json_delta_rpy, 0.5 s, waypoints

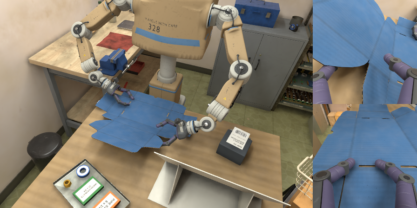R 301 -123 14, 3 90 -43, 100 -3 -1, 37, tips 0 -26 146, 0 27 146. L 504 130 61, 21 -87 -45, -91 -34 23, 71, tips 0 44 146, 0 -44 146. Base. Camera 1158 334 887, -69 -24 -68, -36 93 4

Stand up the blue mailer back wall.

{"right": {"position": {"x": 0.6, "y": -0.5, "z": -9.1}, "rotation": {"roll": -2.2, "pitch": -0.1, "yaw": -0.7}, "grip": 0.38, "thumb": {"thumb_x": 0.0, "thumb_y": -0.2, "thumb_z": 0.7}, "index": {"index_x": 0.0, "index_y": 10.5, "index_z": 3.0}}, "left": {"position": {"x": -66.5, "y": -15.6, "z": 44.8}, "rotation": {"roll": -1.3, "pitch": -5.2, "yaw": -15.3}, "grip": 0.47, "thumb": {"thumb_x": 0.0, "thumb_y": -0.2, "thumb_z": 0.0}, "index": {"index_x": 0.0, "index_y": 0.4, "index_z": -0.2}}, "base": {"forward": 0.5, "left": -0.6, "turn_left": 0.0}}
